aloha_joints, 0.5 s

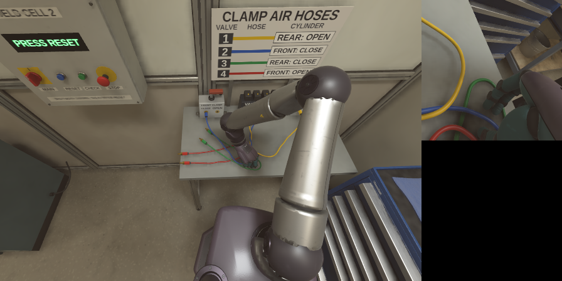R joints -3 56 33 102 132 -74 4, 405 99 15, 2 -1 -100, -49 -87 0, 24, tips 15 27 124, 24 66 125, 6 67 125, -10 40 66, -22 39 60. Torso joints 740. Base. Camera 9 172 762, 52 13 -84, 25 -97 0
[-0.047, 0.983, 0.583, 1.778, 2.312, -1.298, 0.070, 0.25, 0.015, 0.027, 0.124, 0.024, 0.066, 0.125, 0.006, 0.067, 0.125, -0.010, 0.040, 0.066, -0.022, 0.039, 0.060, 0.740, 0.000, 0.000, 0.000]

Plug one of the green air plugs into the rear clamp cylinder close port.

[-0.047, 0.985, 0.582, 1.780, 2.310, -1.295, 0.072, 0.12, 0.015, 0.035, 0.124, 0.024, 0.059, 0.125, 0.006, 0.060, 0.125, -0.010, 0.041, 0.066, -0.021, 0.039, 0.059, 0.740, 0.000, 0.000, 0.000]
